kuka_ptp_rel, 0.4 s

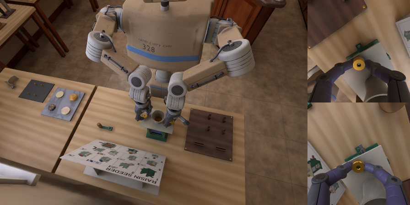R joints 108 -11 -112 72 -70 24 25, 397 -18 139, 0 0 -100, -86 51 0, 19, tips 0 -19 145, 0 17 145. L joints 117 6 -125 96 -56 23 -32, 397 129 139, -1 0 -100, 86 -50 -1, 19, tips 0 18 145, 0 -17 146. Torso joints 574. Base. Camera 706 143 913, -45 -15 -88, -25 97 -4

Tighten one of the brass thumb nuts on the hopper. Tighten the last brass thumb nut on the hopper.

R: PTP_REL {A1 1.76, A2 -0.34, A3 -2.78, A4 1.19, A5 3.28, A6 2.08, A7 3.47}
R: GRIP(23.3)
R: SET_thumb({thumb_x 0.0, thumb_y -20.0, thumb_z 7.5})
R: SET_index({index_x 0.0, index_y 28.5, index_z 12.2})
L: PTP_REL {A1 -0.15, A2 0.14, A3 0.25, A4 -0.15, A5 -0.17, A6 0.07, A7 -2.04}
L: GRIP(22.9)
L: SET_thumb({thumb_x 0.0, thumb_y 20.5, thumb_z 7.3})
L: SET_index({index_x 0.0, index_y -27.7, index_z 12.1})
